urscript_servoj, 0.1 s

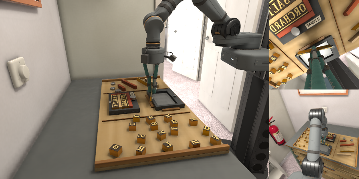R joints -26 -2 44 93 -14 51 -12, 565 255 873, 0 -1 -100, 45 -89 1, 12. Torso joints 754. Base. Camera 568 1026 1182, 10 -92 -37, -99 -10 -3
servoj([-0.4481, -0.0304, 0.7668, 1.6193, -0.2419, 0.8854, -0.2118])
rq_move(231)
set_torso([0.754])
set_base([0.000, 0.000, 0.0000])

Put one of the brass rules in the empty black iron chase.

servoj([-0.4406, -0.0836, 0.7636, 1.6541, -0.2360, 0.8493, -0.4017])
rq_move(238)
